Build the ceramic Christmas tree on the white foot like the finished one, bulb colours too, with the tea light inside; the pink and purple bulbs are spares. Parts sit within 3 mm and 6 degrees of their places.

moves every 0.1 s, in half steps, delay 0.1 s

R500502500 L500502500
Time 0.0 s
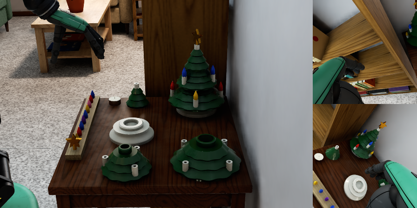C526 R447599528499600500593501538096t515488623i521606624m504606625r487607622l472604602e358519478 L446574613500600500408500461096t515512623i521394624m504394625r487393622l472396602e379546675

hold
Ri501500500r500489501l500498501
Ri502500500m501500500r500458494l502476507
Rm502500500r502436467l506446496
Rm502500500r503447447l507438468
Ri501500500r502475452l504461454
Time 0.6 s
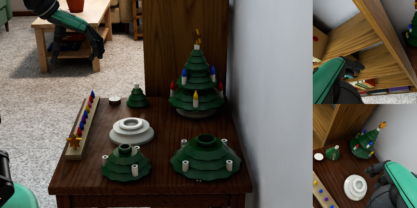C526 R447598528499600500593501538096t515488623i523605624m505606625r488565615l474579609e358519478 L446574613500600500408500461096t515512623i521394624m504394625r487393622l472396602e379546675

Rl502487462
Rl500501484
Ri500498501r500500498l501500495
R501506506t500506501i500491501m500494500l501500497
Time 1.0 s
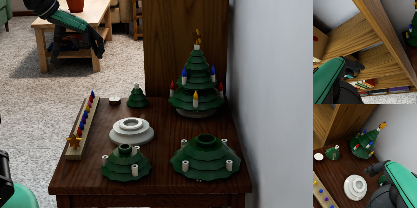C526 R447598528499600500593501538096t515488623i524605624m506606625r490540567l478539562e358519478 L446574612500600500408500461096t515512623i521394624m504394625r487393622l472396602e379546675

R504514516500498500500t500511501i500486501m500488500
R508524531500494500500t500511501i500488500m500488500
R514536544500490500500t500512500i500490499m500488500
R518548560500488500500t500513500i500489500m500488500
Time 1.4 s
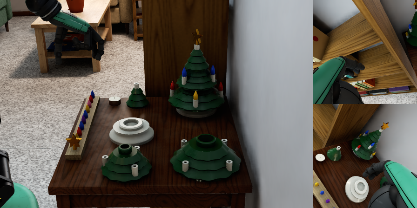C526 R448601531499600500592501539082t515497624i524592626m506596625r490540567l479539560e362519478 L446574612500600500408500461096t515512623i521394624m504394625r487393622l472396602e379546675

R524558573502486500500t500513500i500488500m500488500
R525562581502484498500t500511500i500494500m500489500
R525564583500484498500t500505500i500496500m500495500
R522556574500486498500t500503500m500496500
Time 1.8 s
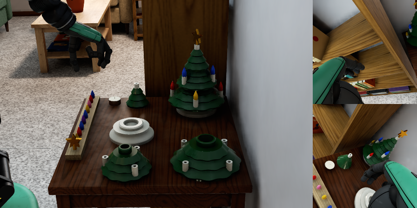C526 R453612546499600500587501549054t515512624i523580625m506582625r490540566l479539560e381529477 L446574613500600500408500461096t515512623i521394624m504394625r487393622l472396602e379546675

R518544556502488498500t500502500i500497500r500501499e546634486
R517534538t500509499i500494499m500495499r500501498l500500498e519664489
R515534534502494498500t500502500i500499500m500499500r500501500l499500500e511668505
R517542550500490498500t500499500i500502500m500501500l500500501e518656530
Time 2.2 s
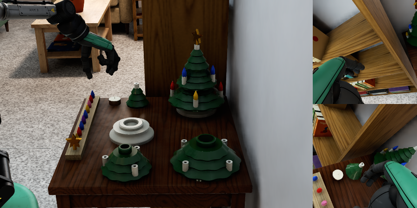C526 R457622558499600500583501556046t515516624i523577625m506578625r490540566l479539559e392560474 L446574613500600500408500461096t515512623i521394624m504394625r487393622l472396602e379546675

R521558564500488498500r500500501
R524562571500486498500
R519558562500486500500
R512548543500490498500
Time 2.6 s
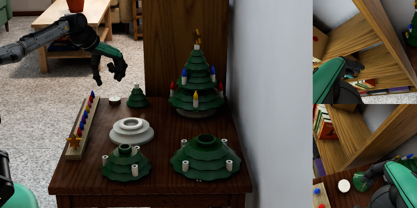C526 R461633571500600500578500563048t515516624i523578625m506579625r490541566l479539560e397590484 L446574612500600500408500461096t515512623i521394624m504394625r487393622l472396602e379546675

R505536522502494498500
R501522508
hold
hold
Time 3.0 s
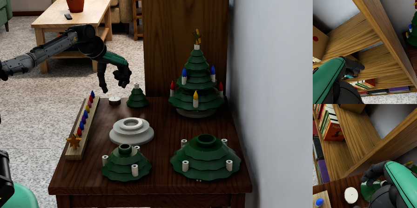C526 R463641577500600500574500567048t515515624i523578625m506579625r490541566l479539560e398597490 L446574612500600500408500461096t515512623i521394624m504394625r487393622l472396602e379546675

R500502500
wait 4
R500504500
hold
hold
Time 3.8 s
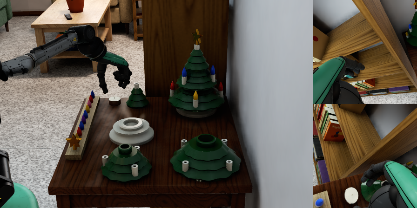C526 R463641577500600500574500567048t515515624i523578625m506579625r490541566l479539560e398597490 L446574613500600500408500461096t515512623i521394624m504394625r487393622l472396602e379546675

hold
R499502504
R497506508498500500500
R495516509
R497524505
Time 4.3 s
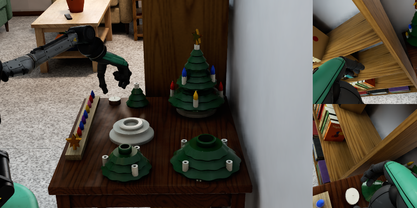C526 R463642578500600500574500567048t515515624i523578625m506579625r490541566l479539560e399598491 L446574612500600500408500461096t515512623i521394624m504394625r487393622l472396602e379546675

R498530502
R500532500
R500530500
R500524500
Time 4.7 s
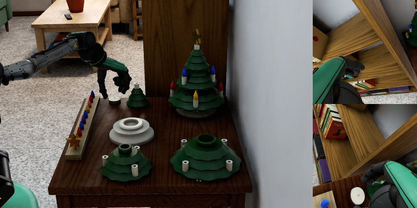C526 R462647579500600499574501567048t515515624i523578625m506579625r490541566l479539560e398600492 L446574612500600500408500461096t515512623i521394624m504394625r487393622l472396602e379546675

R500518500
R500512500
R500508500
R500504500
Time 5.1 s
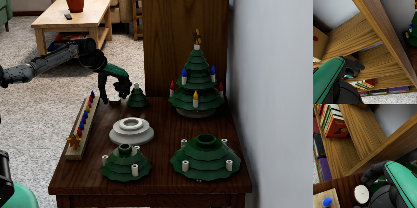C526 R462651579500600499574500567048t515515624i523578625m506579625r490541566l479539560e397601492 L446574613500600500408500461096t515512623i521394624m504394625r487393622l472396602e379546675

hold
hold
Rt500506500i500495500m500495500
hold
Rm500495500
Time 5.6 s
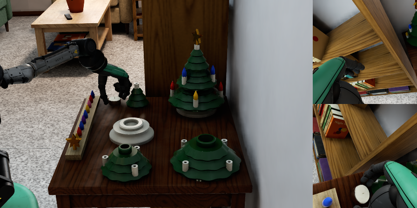C526 R462651579500600499574500567044t515518624i523576625m506576625r490541566l479539560e397601492 L446574613500600500408500461096t515512623i521394624m504394625r487393622l472396602e379546675

Rt500504500i500496500m500495500
Rt500504500i500496500m500495500
Ri500496500m500495500
Rt500499500i500496500m501500500
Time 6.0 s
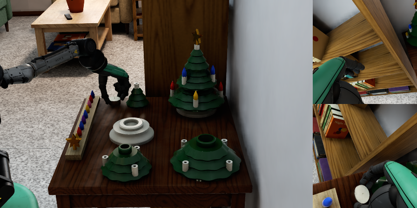C526 R462651579500600499574500567034t515522624i524571625m506571625r490541566l479539560e397601492 L446574613500600500408500461096t515512623i521394624m504394625r487393622l472396602e379546675

Rt500502500i500499500m500499500
Rt500507499i500498500m500497499r500500498l500500498
Rt501513497i500497499m500494498r500500497l501500497
R500496500
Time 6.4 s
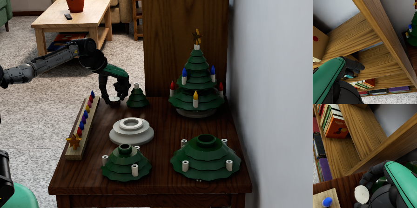C526 R462651579500600499574500567033t515522625i524570625m506570626r490541565l478539559e397601492 L446574613500600500408500461096t515512623i521394624m504394625r487393622l472396602e379546675

R500486498t501512498i499494499m500493498r500500497l501501497
R502474488r500500497
R508466471l500500498
R517464449r500500497l500500498
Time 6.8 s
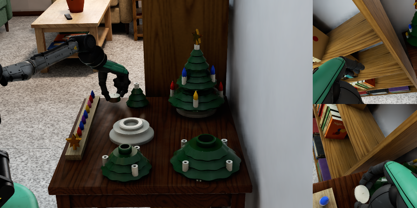C526 R463647577500600500574500567032t515523624i524570625m506570625r490540562l479540556e397599491 L446574613500600500408500461096t515512623i521394624m504394625r487393622l472396602e379546675

R523466428
R527470416r500501497l500501498
R530474409
R532478407r500501497l500501498
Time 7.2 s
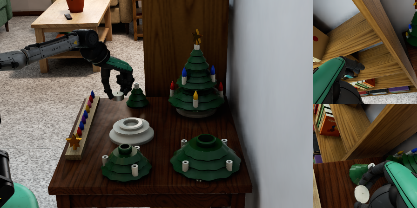C526 R468640561500600500574500567032t515523625i524570625m506570625r490541559l478540553e395588482 L446574612500600500408500461096t515512623i521394624m504394625r487393622l472396602e379546675

R532482407500498500500
R532484407
R532488407t501512497r500501499l500501499
R529492415
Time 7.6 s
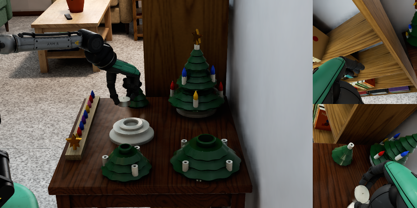C526 R475635541500600500574500568032t515523625i524570625m506570625r490541557l478541552e392571475 L446574612500600500408500461096t515512623i521394624m504394625r487393622l472396602e379546675

R525498428
R519506445
R512516466
R504518485
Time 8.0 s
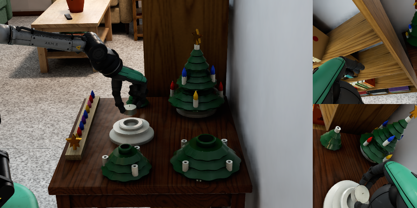C526 R480635526500600500574500567031t515523624i524570625m506570625r490542556l478542551e392561474 L446574613500600500408500461096t515512623i521394624m504394625r487393622l472396602e379546675

hold
hold
hold
hold
R500508498
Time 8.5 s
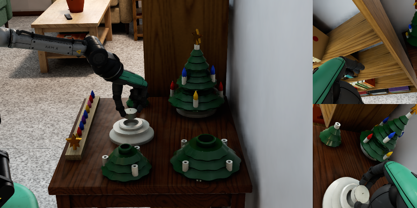C526 R480637525500600500574500567031t515523624i524570625m506570625r490542556l478542551e392562474 L446574613500600500408500461096t515512623i521394624m504394625r487393622l472396602e379546675

R500514498
R500518498
R500518500
R500516500
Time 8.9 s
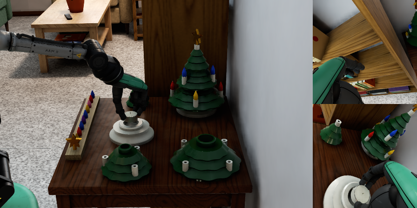C526 R480640525500600500574500567031t515523624i524570625m506570625r490542556l478542551e392564474 L446574612500600500408500461096t515512623i521394624m504394625r487393622l472396602e379546675

R500514500
R500514500
R500512502
hold
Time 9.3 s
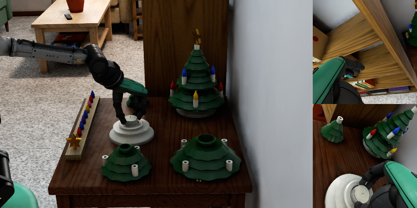C526 R480642525500600500574500568031t515523624i524570625m506570625r490542556l478542551e392567474 L446574612500600500408500461096t515512623i521394624m504394625r487393622l472396602e379546675

hold
hold
R500502500t501506499i500497499m500497499
R500504500t499500500i500499500m500499500
Rt500499500i500501500m500501500
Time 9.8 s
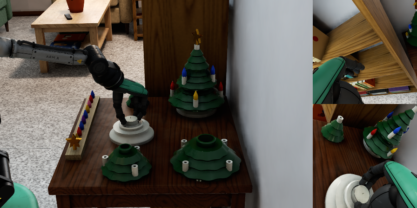C526 R480643525500600500574500568032t515523624i524570625m506570625r490542556l478542551e392567474 L446574612500600500408500461096t515512623i521394624m504394625r487393622l472396602e379546675

R500500500t500499500i500502500m500502500
R500490500t500499500i500503500m500503500
R502480500500502500500t500498500i500503500m500503500
R515474490500510500500t500492500i500508500m500508500r500500503l501498502
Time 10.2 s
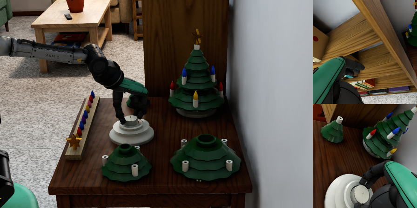C526 R480641525500600500574500567036t515521624i524572625m506573626r490542556l478542551e392567474 L446574612500600500408500461096t515512623i521394624m504394625r487393622l472396602e379546675

R527474478500520500500t500488500i500512500m500511500r500499504l500499503
R542476466502528500500t500490500i500510500r500497505l501498506
R553478458500534500500r500499506l500500504
R557480456500536500500l500500502
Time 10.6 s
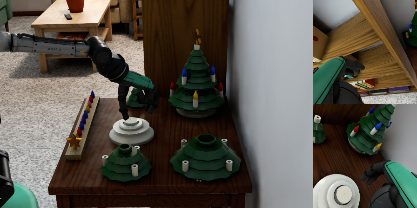C526 R487636520500600500584500555058t515510624i524584626m506583626r490540561l478540555e392566474 L446574613500600500408500461096t515512623i521394624m504394625r487393622l472396602e379546675

R556484454500536498500r500501503l500500502
R558486454500536498500r500500502
R558486454500536500500
R558486454500536500500l500500501
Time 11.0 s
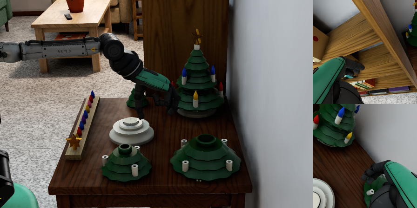C526 R499632510500600501595500531060t515509624i524584626m506584626r490541565l478540558e395576478 L446574612500600500408500461096t515512623i521394624m504394625r487393622l472396602e379546675

R558488454498536498500r500500501
R556490454498536498500
R556490452500536500500l501499501
R558492452500536500500
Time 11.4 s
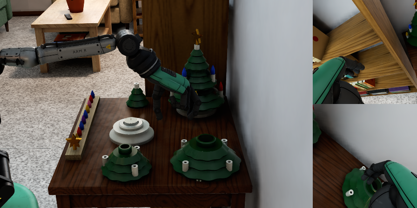C526 R511629500500600501600500504060t515509624i524584626m506584626r490540566l478540559e402583485 L446574612500600500408500461096t515512623i521394624m504394625r487393622l472396602e379546675

R558494454498536498500
R557500456498534498500
R551506461500532498500
R535512473498524500500
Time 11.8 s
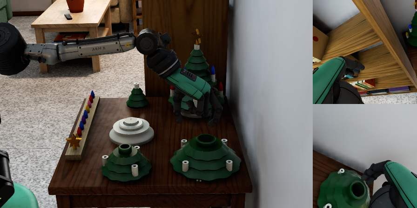C526 R524628491500600501598500479060t515509624i524584626m506584626r490540566l479539559e414583498 L446574612500600500408500461096t515512623i521394624m504394625r487393622l472396602e379546675

R516518486498514500500
R505514493498506498500
R502508498
hold
